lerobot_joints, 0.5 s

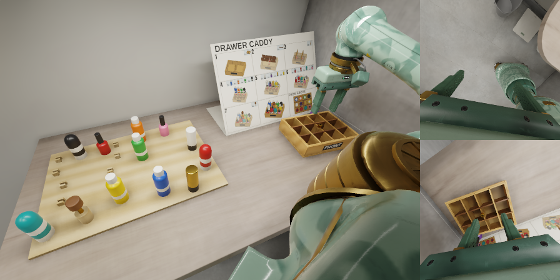R joints 112 121 -84 98 134 -132 -113, 202 -666 965, 0 -2 -100, 67 74 -2, 48. L joints 147 75 -121 134 144 -113 83, 362 318 996, 0 1 -100, -18 -98 -1, 110. Torso joints 244. Base. Head -52 42. Camera 158 -65 1285, 46 -58 -67, -78 -62 0
{"right_j1.pos": 112.0, "right_j2.pos": 121.2, "right_j3.pos": -84.4, "right_j4.pos": 98.3, "right_j5.pos": 134.0, "right_j6.pos": -131.9, "right_j7.pos": -113.2, "right_grip.pos": 44, "left_j1.pos": 147.2, "left_j2.pos": 75.5, "left_j3.pos": -120.9, "left_j4.pos": 133.9, "left_j5.pos": 143.5, "left_j6.pos": -113.4, "left_j7.pos": 82.7, "left_grip.pos": 100, "t1.pos": 244.5, "forward.pos": 0.0, "left.pos": 0.0, "turn_left.pos": 0.0, "pan.pos": -51.5, "tilt.pos": 42.0}

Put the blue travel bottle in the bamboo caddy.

{"right_j1.pos": 103.7, "right_j2.pos": 117.2, "right_j3.pos": -81.2, "right_j4.pos": 118.8, "right_j5.pos": 137.2, "right_j6.pos": -123.7, "right_j7.pos": -82.6, "right_grip.pos": 44, "left_j1.pos": 147.3, "left_j2.pos": 75.5, "left_j3.pos": -120.9, "left_j4.pos": 133.9, "left_j5.pos": 143.6, "left_j6.pos": -113.4, "left_j7.pos": 82.7, "left_grip.pos": 100, "t1.pos": 244.5, "forward.pos": 0.0, "left.pos": 0.0, "turn_left.pos": 0.0, "pan.pos": -51.5, "tilt.pos": 42.0}
